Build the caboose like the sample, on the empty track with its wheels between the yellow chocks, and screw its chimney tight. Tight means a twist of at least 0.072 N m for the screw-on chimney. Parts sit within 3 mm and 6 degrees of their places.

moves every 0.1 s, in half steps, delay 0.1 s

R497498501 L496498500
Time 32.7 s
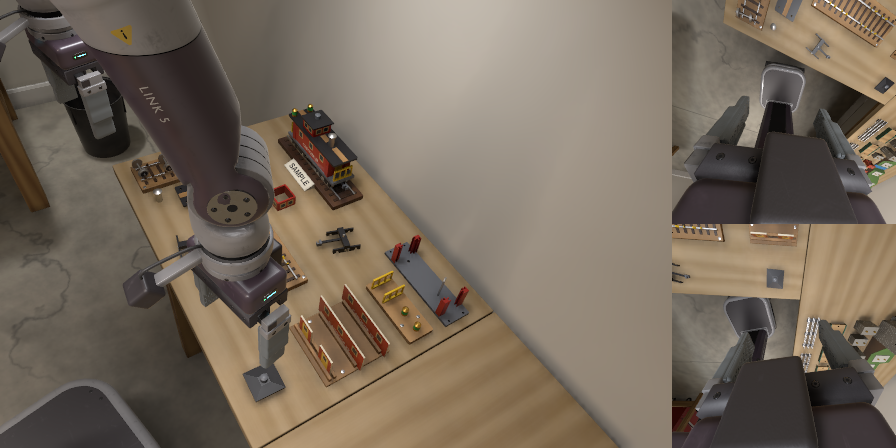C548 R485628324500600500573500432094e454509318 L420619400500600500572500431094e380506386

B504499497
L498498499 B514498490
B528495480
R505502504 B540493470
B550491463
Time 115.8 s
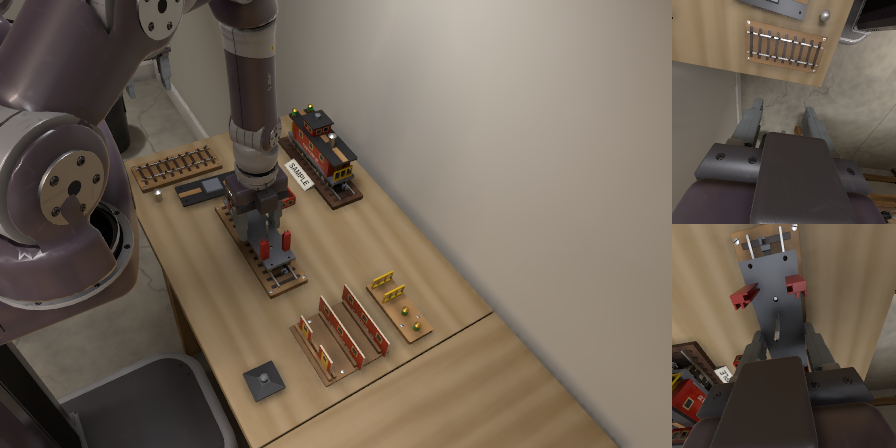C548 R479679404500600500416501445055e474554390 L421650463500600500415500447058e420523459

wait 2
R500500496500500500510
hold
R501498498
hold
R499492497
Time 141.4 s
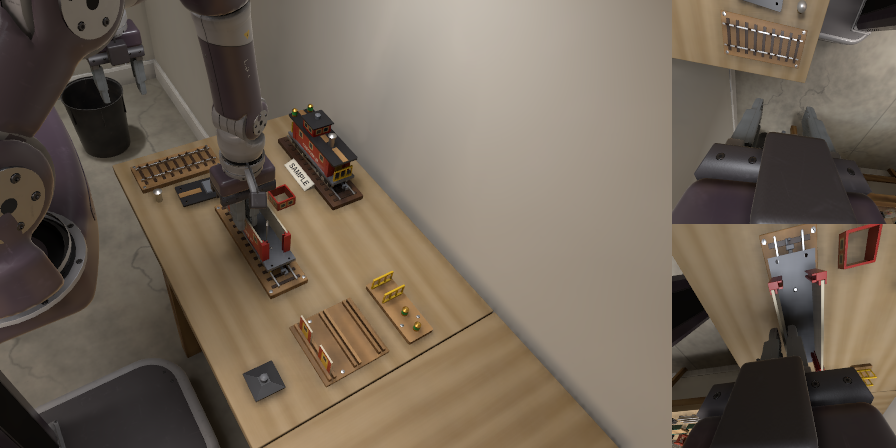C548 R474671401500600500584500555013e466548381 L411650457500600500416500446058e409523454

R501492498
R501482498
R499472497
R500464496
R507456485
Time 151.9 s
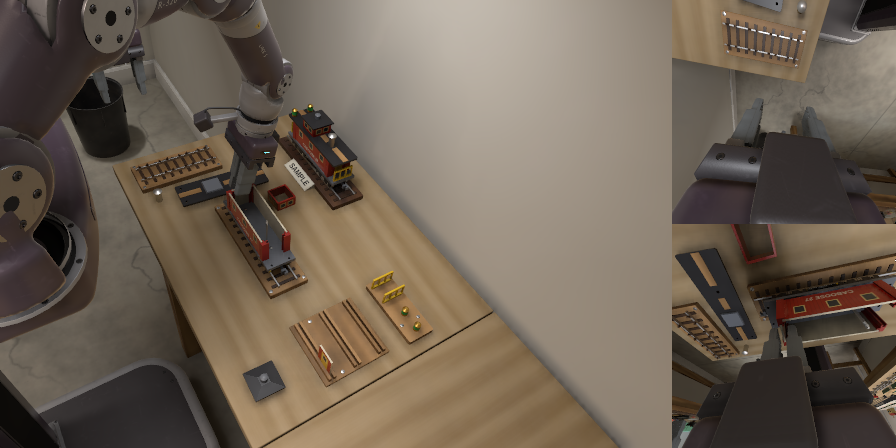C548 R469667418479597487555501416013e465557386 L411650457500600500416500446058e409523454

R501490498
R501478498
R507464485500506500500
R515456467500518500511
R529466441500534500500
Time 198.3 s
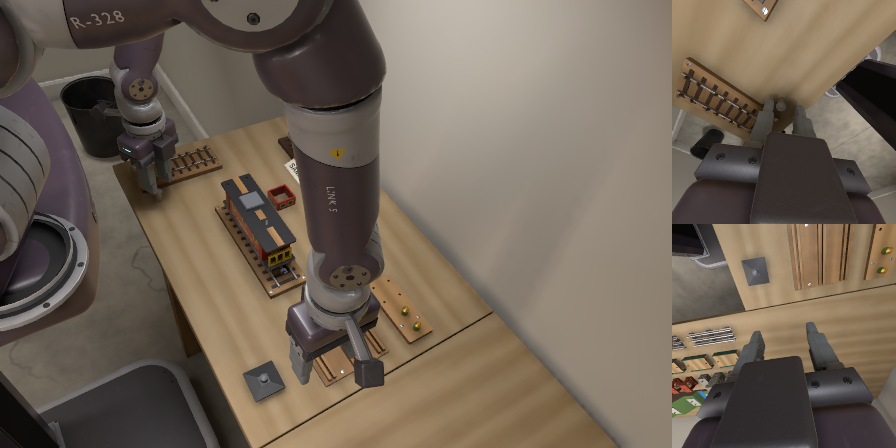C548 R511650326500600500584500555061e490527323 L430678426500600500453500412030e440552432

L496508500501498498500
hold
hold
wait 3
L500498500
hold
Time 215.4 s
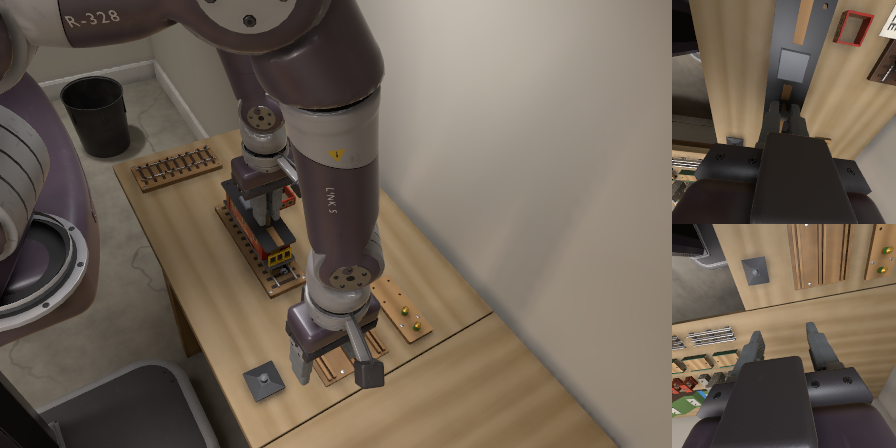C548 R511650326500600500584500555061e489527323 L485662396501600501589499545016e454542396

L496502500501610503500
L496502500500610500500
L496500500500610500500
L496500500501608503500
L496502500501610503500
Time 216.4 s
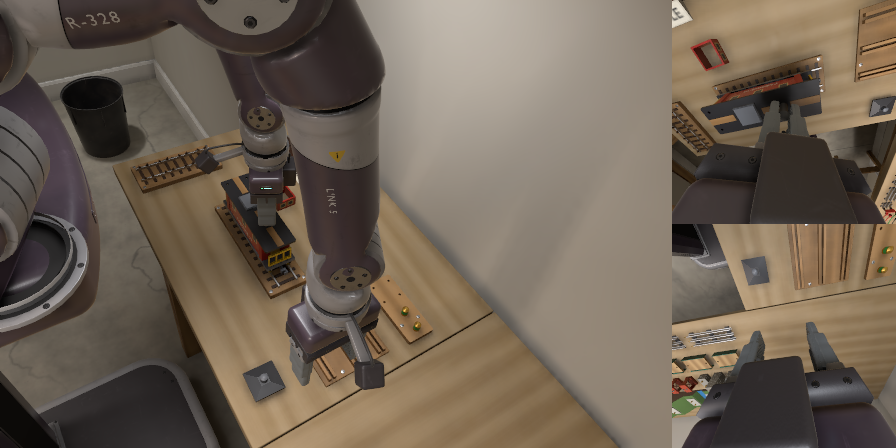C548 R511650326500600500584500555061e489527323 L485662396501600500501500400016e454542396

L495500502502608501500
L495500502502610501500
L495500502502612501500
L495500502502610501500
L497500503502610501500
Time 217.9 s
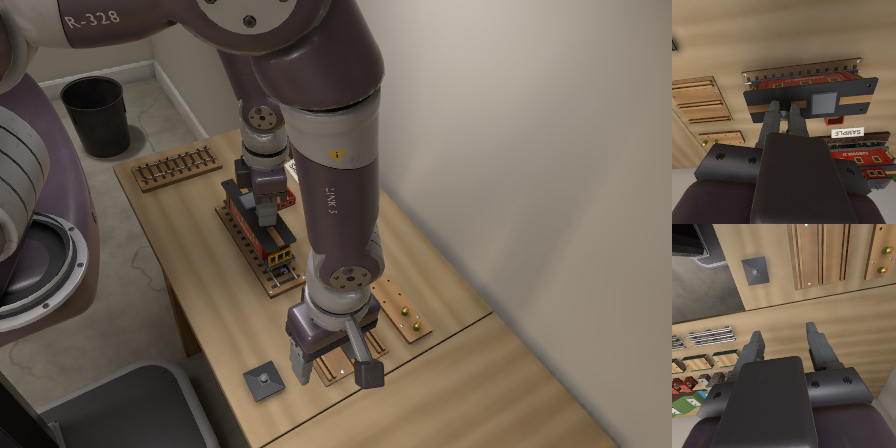C548 R511650326500600500584500555061e489527323 L485662396501600500477500597016e454542396

Le515494496
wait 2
L497500501500500500511
hold
L497498501
hold
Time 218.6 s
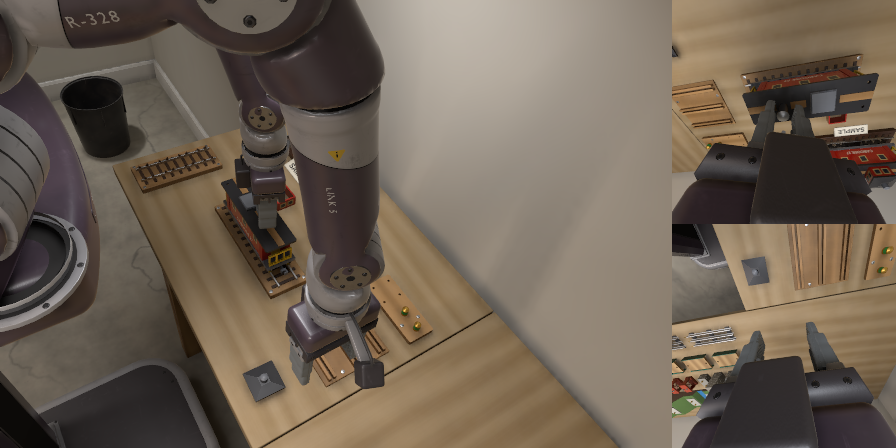C548 R511650326500600500584500555061e489527323 L485662396500600500479500598027e454542396

L498498499500492500500
L498498499500454500500
L497498501500414500500
L497498501500394500500
L497498501500390500500
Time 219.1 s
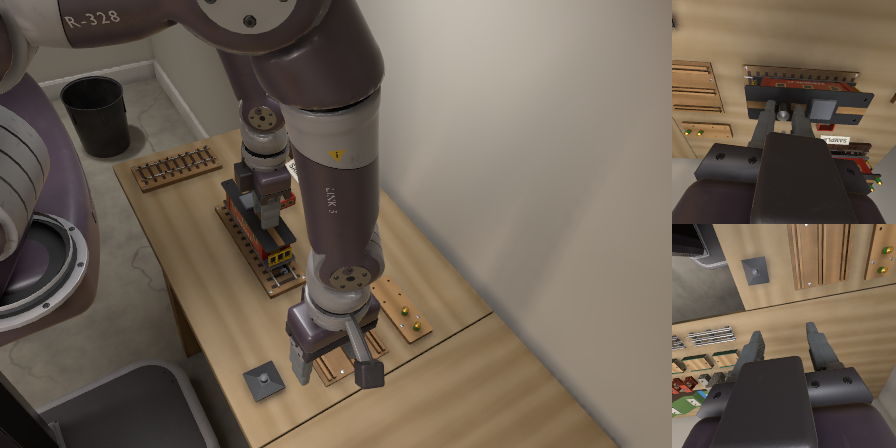C548 R511650326500600500584500555061e489527323 L485662396500600500448500586027e454542396

L497498501501390498500
L497498501501390498500
L497498501500390500500
L497498501498390499500
L497498501498388499500
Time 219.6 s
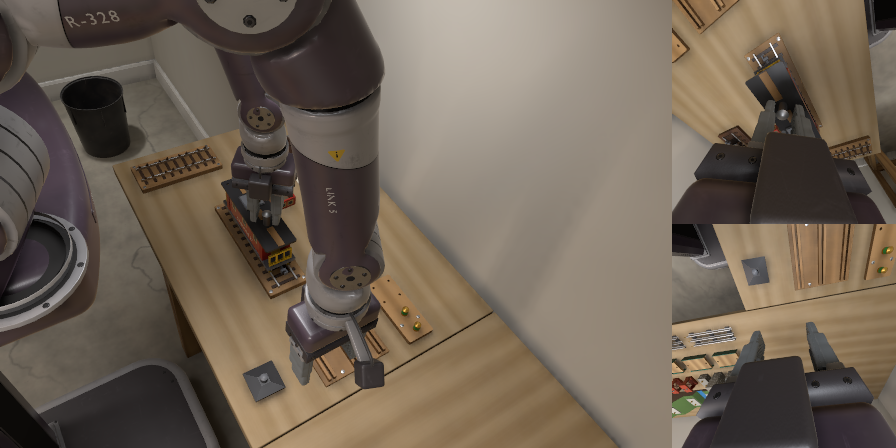C548 R511650326500600500584500555061e489527323 L485662396501600501400501502027e454542396

L498498499500388500500
L498498499500390500500
L497498501500392500500
L497498501498392499500
L497498501498388499500
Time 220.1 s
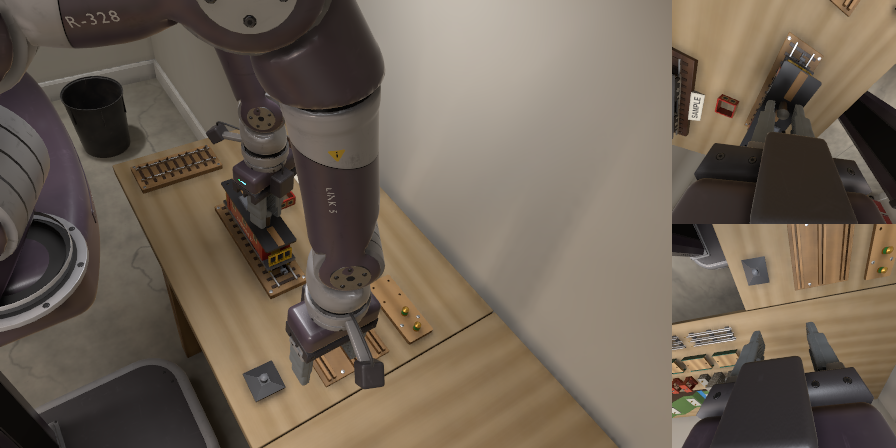C548 R511650326500600500584500555061e489527323 L485662396500600501446501416027e454542396

L497500501500388500500
L497500501500390500500
L496498500500392500500
L497498501501390498500
L498498499501390498500
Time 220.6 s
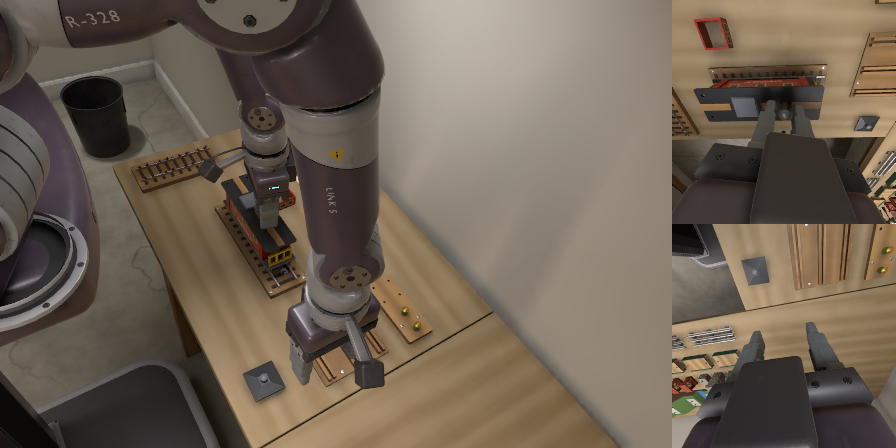C548 R511650326500600500584500555061e489527323 L485662396500600501543501410027e454543396

L498498499498392499500
L497498501498390499500
L497498501498390499500
L497498501501390498500
L497498501501390498500
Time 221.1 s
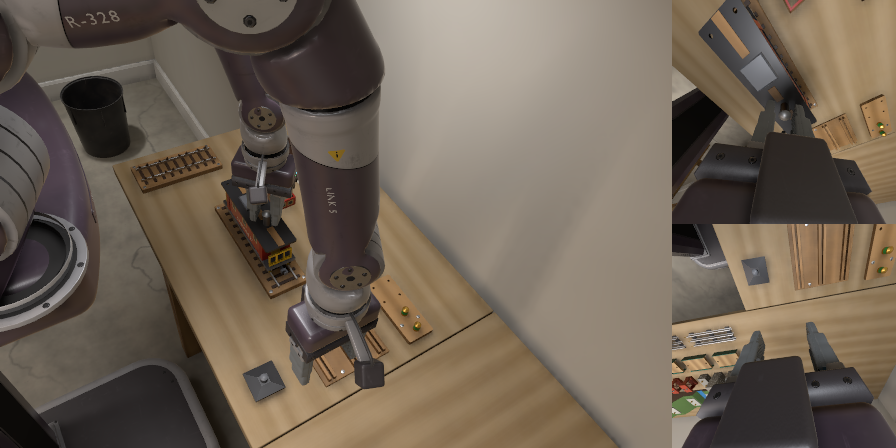C548 R511650326500600500584500555061e489527323 L485662396500600500599500489027e453543396

L498498499500392500500
L498498499498390499500
L497500501498390499500
L495500502500396500500
L496498500500436500500
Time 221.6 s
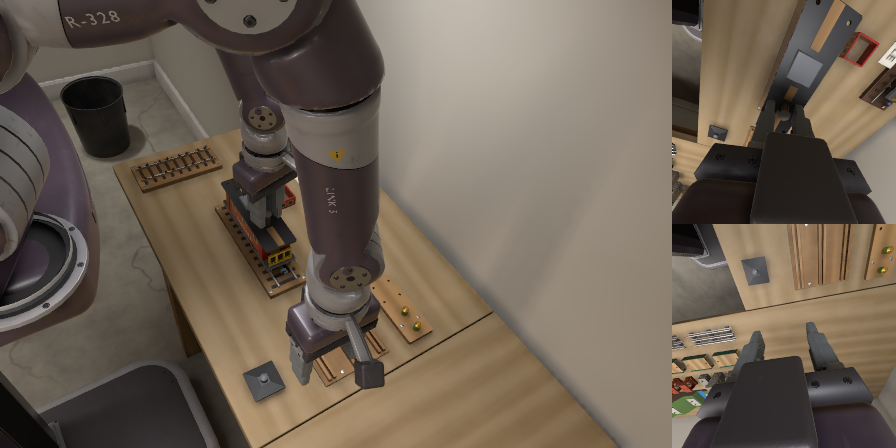C548 R511650326500600500584500555061e489527323 L485662396500600500561500579027e453543396

L498498499501478498500
hold
L497498501500500500474
hold
hold
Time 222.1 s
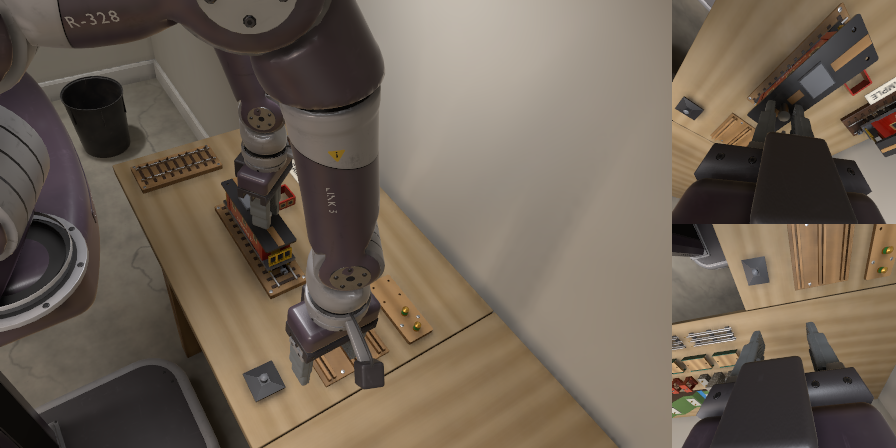C548 R511650326500600500584500555061e489527323 L485662396500600501536499593016e453543396

hold
L497498501500508500500
L497500501500546500500
L497500501501586498500
L497500501501606498500
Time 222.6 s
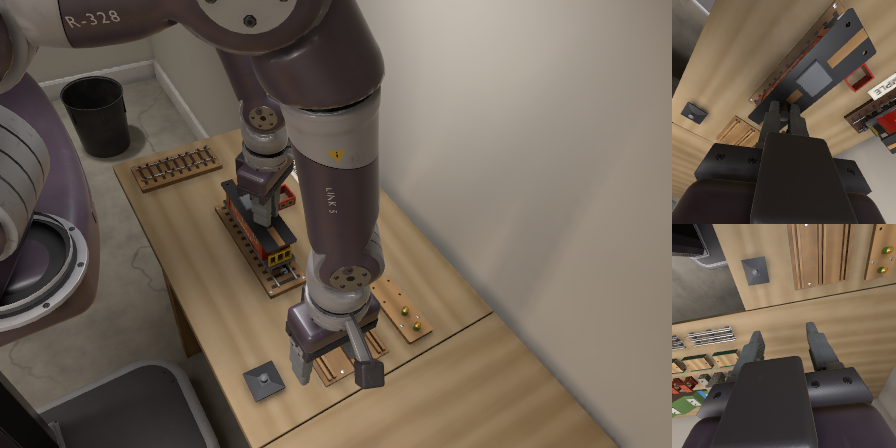C548 R511650326500600500584500555061e489527323 L485662396500600500549500587016e453543396

L497500501500608500500
L497500501500610500500
L496500500500610500500
L496500500502610501500
L496500500502610501500
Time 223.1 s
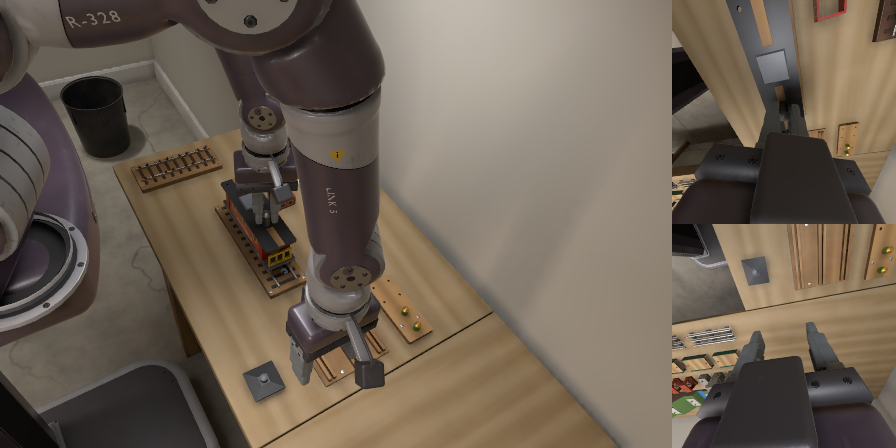C548 R511650326500600500584500555061e489527323 L485662396501600500600499507016e453543396

L496500500500610500500
L496500500499610502500
L496500500501610503500
L496500500502610501500
L495500502502610501500
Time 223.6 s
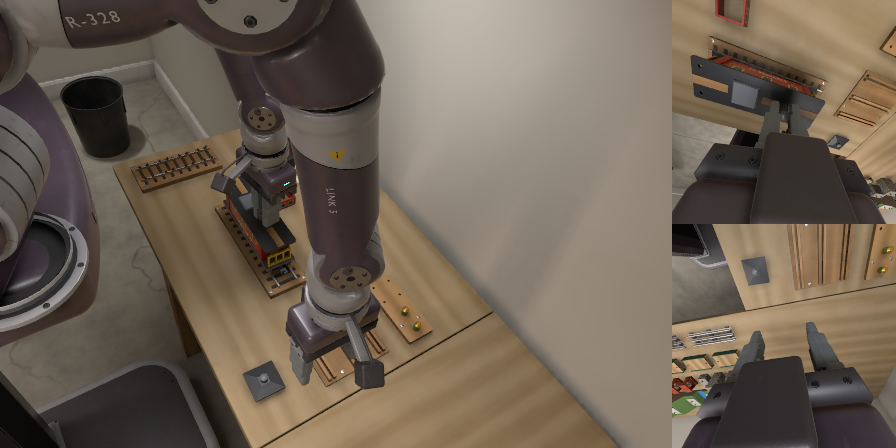C548 R511650326500600500584500555061e489527323 L485662396501600501558500419016e453543396

Re498500499 L495500502502610501500e508500502
L495500502499610502500
L497500503501610503500
L495500502502610501500
L495500502500610500500
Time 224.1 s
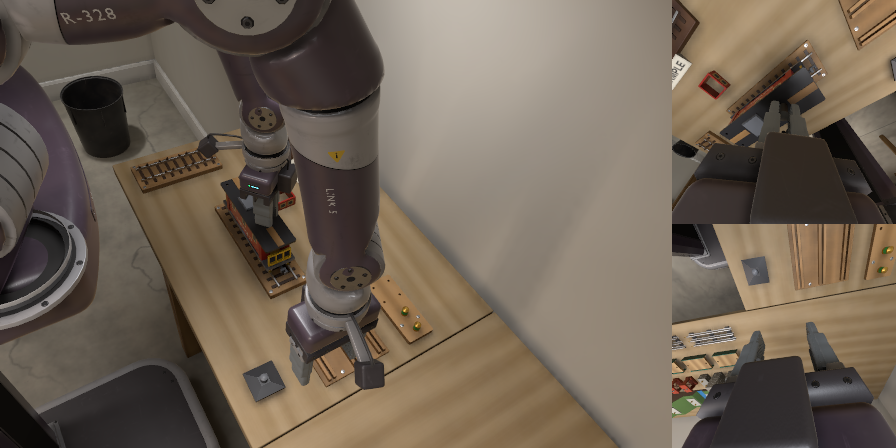C548 R511650326500600500584500555061e489527323 L485662396501600500462500408016e454542396

L495500502500608500500
L497500503502608501500
L497500503502610501500
L496500505500608500500
L496500505500610500500
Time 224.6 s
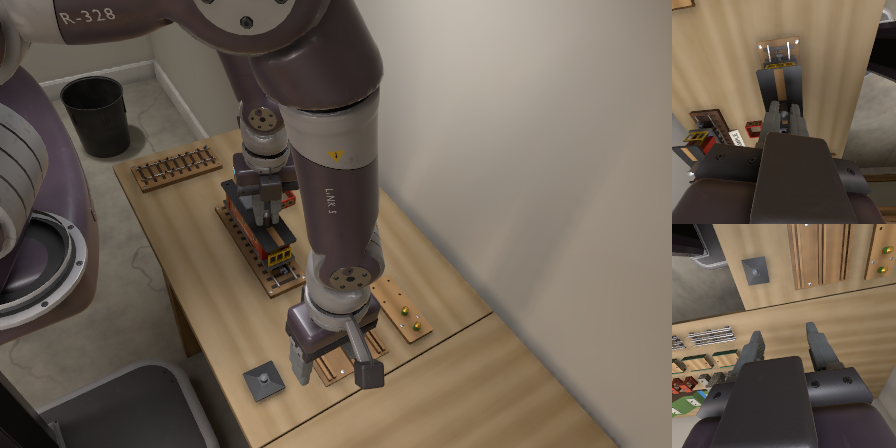C548 R511650326500600500584500555061e489527323 L485662396500600500401500484016e454543396

L497500503500610500500
L497500503501610498500
L497500503501610498500
L497500503502608501500
L497500503502602501500
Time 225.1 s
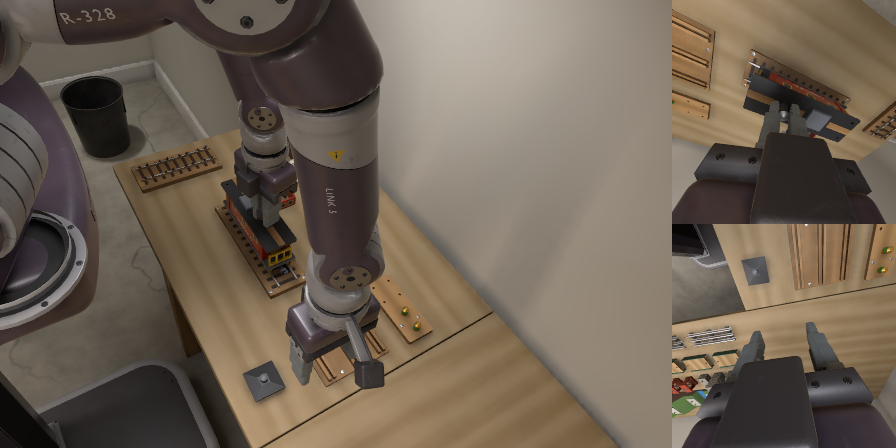C548 R511650326500600500584500555061e489527323 L485662396501600500434500575016e454543396

L497500503500566500500
hold
hold
hold
L497498501500500500511
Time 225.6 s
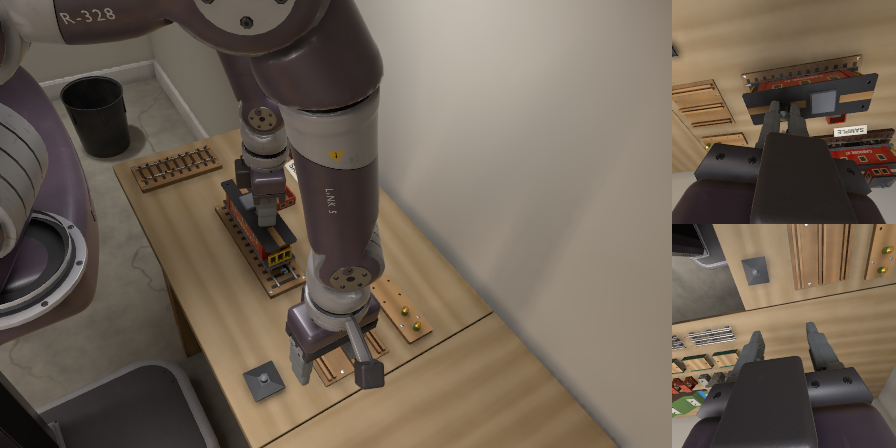C548 R511650326500600500584500555061e489527323 L485662396500600500478500598016e454543396

hold
hold
hold
L498498499501476498500
L498498499501434498500
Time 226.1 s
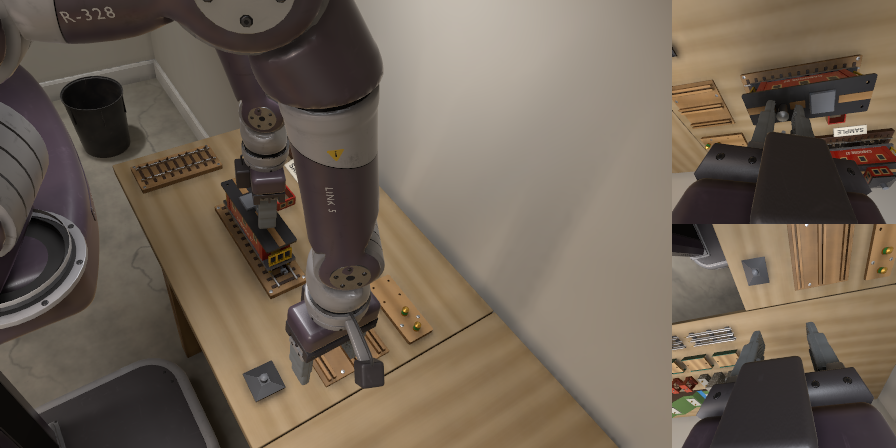C548 R511650326500600500584500555061e489527323 L485662396500600500476500597027e454543396

L497498501500406500500
L497498501498394499500
L497498501498394499500
L497498501500394500500
L497498501500394500500
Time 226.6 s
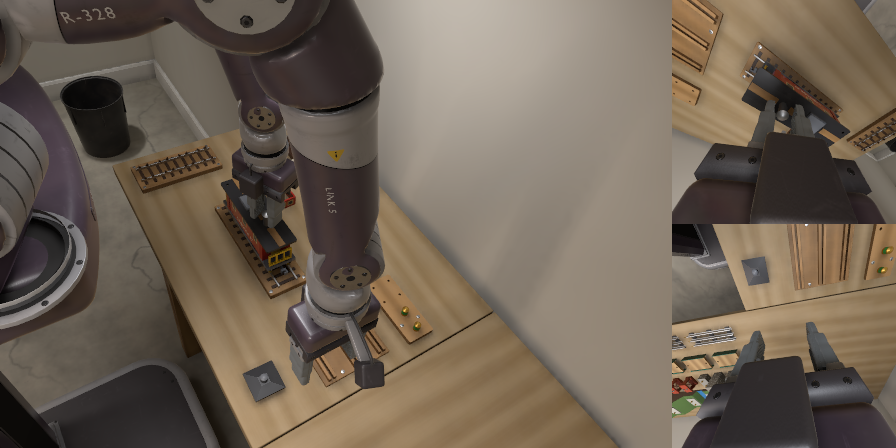C548 R511650326500600500584500555061e489527323 L485662396501600500410501544027e453543396

L497500501500394500500
L497500501500394500500
L497498501500396500500
L497498501498394499500
L497498501499396497500
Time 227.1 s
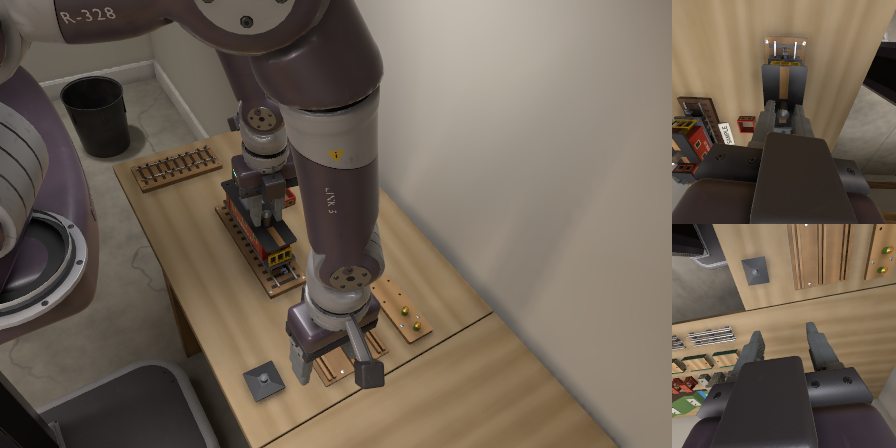C548 R511650326500600500584500555061e489527323 L485662396500600501413501450027e453543396

L498498499500396500500
L498498499500394500500
L497498501500394500500
L497498501498394499500
L497498501498396499500
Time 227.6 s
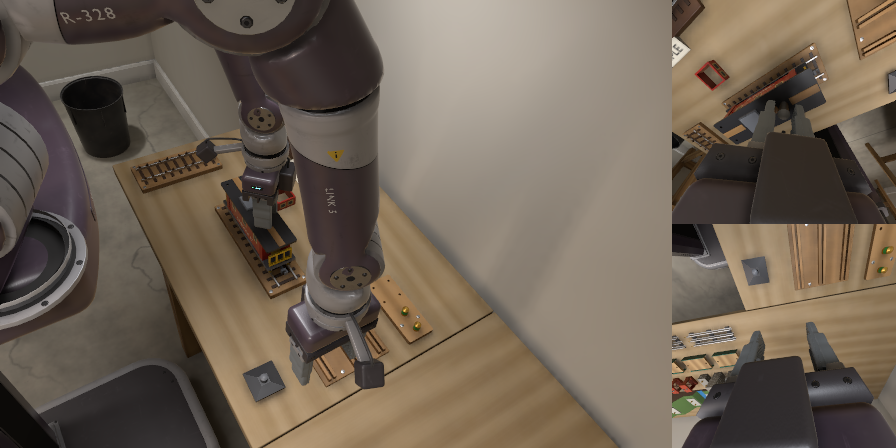C548 R511650326500600500584500555061e489527323 L485662396500600501493501400027e453543396

L497498501500394500500
L497498501500394500500
L498498499501394498500
L498498499501396498500
L497498501498396499500
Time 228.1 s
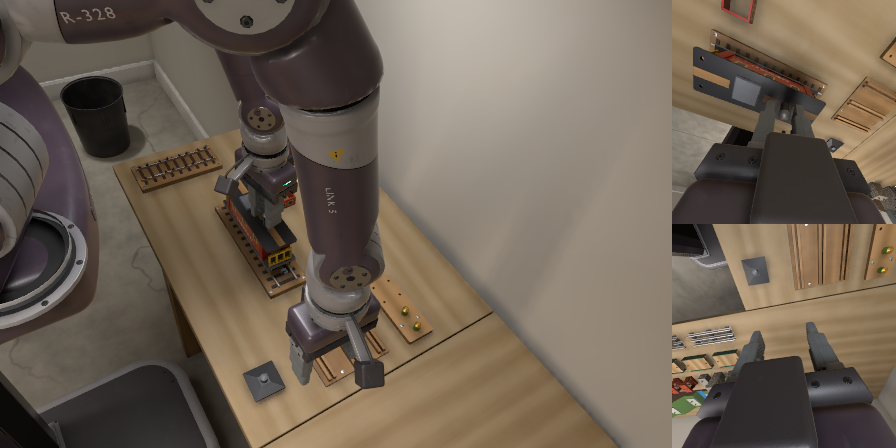C548 R511650326500600500584500555061e489527323 L485662396501600501579500438027e453543396

L497498501498394499500
L497500501500394500500
L496500500500418500500
L496498500500460500500
hold
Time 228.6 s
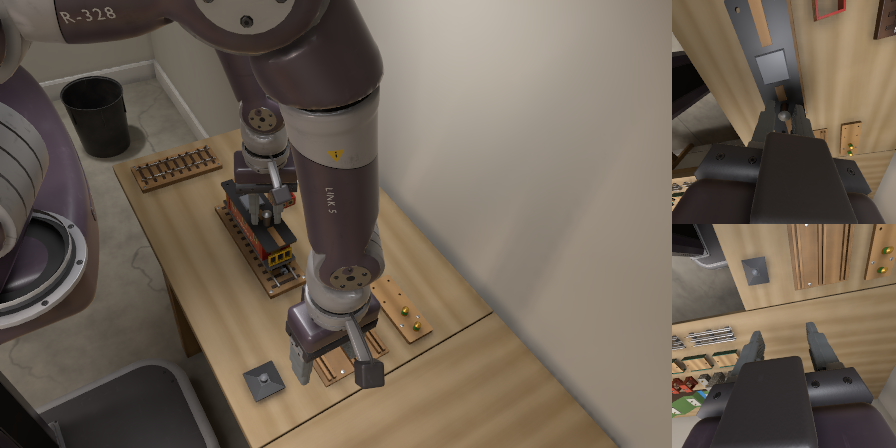C548 R511650326500600500584500555061e489527323 L485662396500600501598500518027e453543396

hold
L497498501501500498474
hold
hold
hold
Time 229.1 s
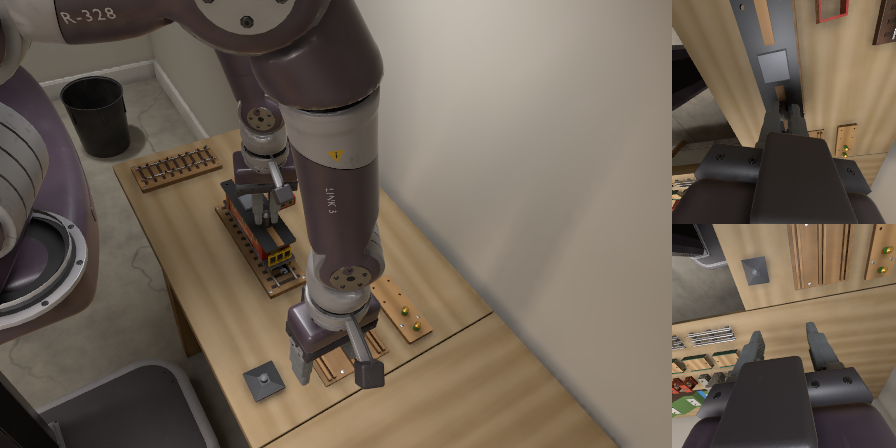C548 R511650326500600500584500555061e489527323 L485662396501600501598499520016e453543396

L497500501500526500500
L497502501500570500500
L497502501500600500500
L497502501500610500500
L496502500500612500500
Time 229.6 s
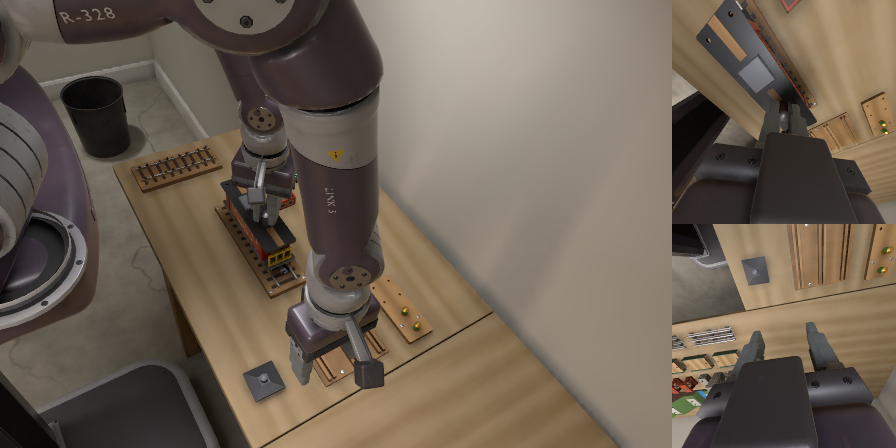C548 R511650326500600500584500555061e489527323 L485662396501600501594500467016e453543396

L496502500500612500500
L496502500500612500500
L496502500500612500500
L495502502500614500500
L495500502499612502500
